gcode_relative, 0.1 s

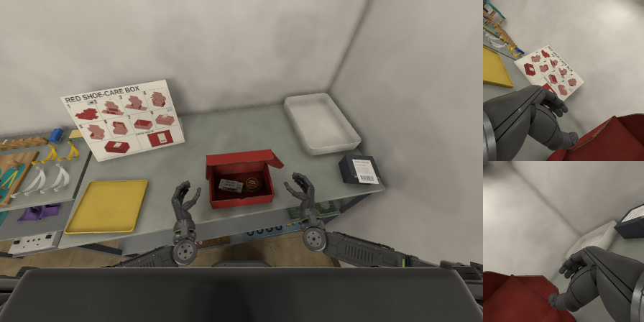R 414 -178 159, 73 68 0, 68 -73 6, 36, tips 12 15 104, 17 63 105, 3 63 105, -10 64 102, -23 66 92. L 384 167 162, 88 -47 1, -47 -88 -2, 36, tips 13 -15 104, 17 -64 105, 4 -64 105, -11 -64 102, -23 -66 92. Base. Head 0 56. Camera 121 -2 713, 56 0 -83, 0 -100 0

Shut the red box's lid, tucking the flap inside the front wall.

T1 G91 G1 X1.3 Y0.2 Z-0.1 A0.0 B0.1 C-0.2 S35.9
T2 G91 G1 X0.4 Y0.3 Z-0.2 A0.0 B0.0 C0.0 S35.8
